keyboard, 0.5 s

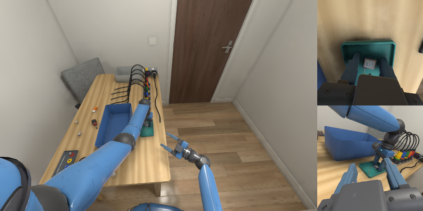R 42 652 359, -81 4 59, 50 -49 72, 61. L -92 787 569, 0 100 0, 99 0 -13, 46. Base. Camera 804, 0 71 70, 100 0 0

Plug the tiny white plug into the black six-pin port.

L> r36 s1
